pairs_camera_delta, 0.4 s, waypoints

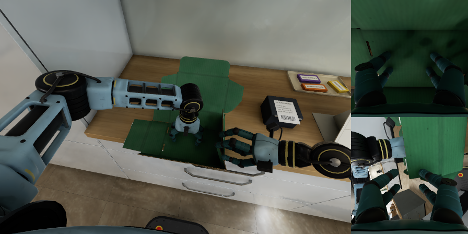R 143 85 456, -78 1 63, 46 69 56, 39, tips 19 -29 131, 19 26 130, -19 29 131, -19 -29 131. L 42 81 628, 0 60 80, 98 14 -11, 78, tips 18 50 132, 19 -45 131, -19 -45 131, -19 45 131. Base. Head 10 53. Camera 565, 0 -61 -80

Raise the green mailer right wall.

R: position x=+91 y=+24 z=+7 rotation rx=-0.1 ry=-0.4 rz=+0.0 grip=+18 thumb thumb_x=+0 thumb_y=-6 thumb_z=+0 index index_x=+0 index_y=+12 index_z=+1 middle middle_x=+0 middle_y=+6 middle_z=+0 ring ring_x=+0 ring_y=-6 ring_z=+0 | L: position x=-1 y=+6 z=+8 rotation rx=-0.2 ry=-0.1 rz=+0.0 grip=+5 thumb thumb_x=+0 thumb_y=+1 thumb_z=+0 index index_x=+0 index_y=-5 index_z=+0 middle middle_x=+0 middle_y=-5 middle_z=+0 ring ring_x=+0 ring_y=+5 ring_z=+0 | base forward=+0 left=+0 turn_left=+0.0
